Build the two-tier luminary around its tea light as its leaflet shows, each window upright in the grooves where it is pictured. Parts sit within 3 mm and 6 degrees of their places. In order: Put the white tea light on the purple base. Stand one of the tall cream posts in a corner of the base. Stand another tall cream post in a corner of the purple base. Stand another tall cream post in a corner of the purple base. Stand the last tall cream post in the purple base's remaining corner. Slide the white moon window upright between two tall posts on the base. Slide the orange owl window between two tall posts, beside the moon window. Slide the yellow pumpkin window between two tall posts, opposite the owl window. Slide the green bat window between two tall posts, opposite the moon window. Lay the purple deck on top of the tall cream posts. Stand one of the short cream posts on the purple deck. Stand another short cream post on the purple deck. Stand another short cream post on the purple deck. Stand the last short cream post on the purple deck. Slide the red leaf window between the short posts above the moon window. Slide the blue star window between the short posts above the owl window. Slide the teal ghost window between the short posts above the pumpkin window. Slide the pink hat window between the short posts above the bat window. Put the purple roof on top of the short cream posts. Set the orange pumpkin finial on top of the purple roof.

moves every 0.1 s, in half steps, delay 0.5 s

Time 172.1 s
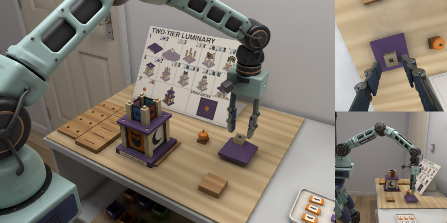C531 R548633441500600500418500557045e473525419

R500500500500500500472
hold
hold
hold
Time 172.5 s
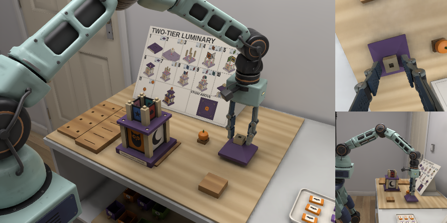C531 R548638441500600500418500557045e474526419

hold
hold
R500496500
R500478500
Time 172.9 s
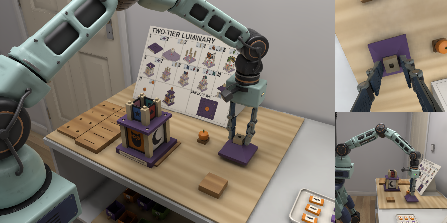C531 R548638441500600500418500557028e474526419

R500456500
R497426500
R493404501
R479394504e461450488
